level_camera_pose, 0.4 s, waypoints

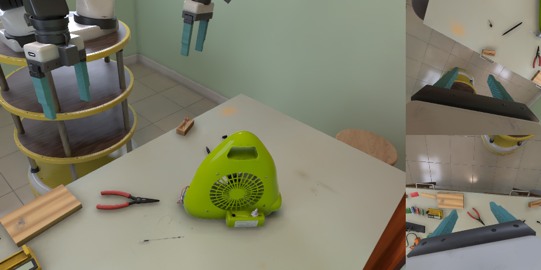R -282 379 592, 2 100 -8, 44 6 89, 91. L -11 371 942, -12 99 -11, -47 -15 -87, 82. Camera 603, 4 60 80, 100 -6 0
R429595398502600492544506589091 L497593485488599489453485413082

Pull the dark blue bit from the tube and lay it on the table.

R440600395507599485518514597080 L499601470480595475477471407067
